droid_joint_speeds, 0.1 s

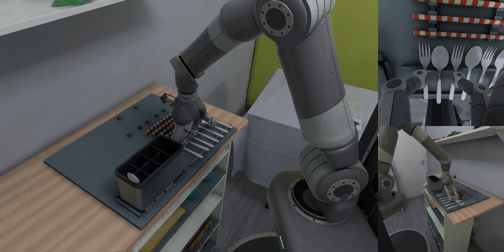R joints -1 21 -49 121 4 53 54, 381 -303 32, -3 -4 -100, -59 -81 5, 0, tips 0 -15 158, 30 125 157, 0 8 160, -30 121 160. Torso joints 566. Base. Camera 404 475 681, -3 -80 -60, -100 2 2

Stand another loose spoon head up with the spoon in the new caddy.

[-0.15, -0.20, -0.13, -0.07, -0.29, 0.25, 0.10, 1.00, 0.000, 0.012, -0.012, 0.000, -0.051, 0.030, 0.000, -0.017, -0.015, 0.000, -0.042, 0.032, -0.001, 0.000, 0.000, 0.00]
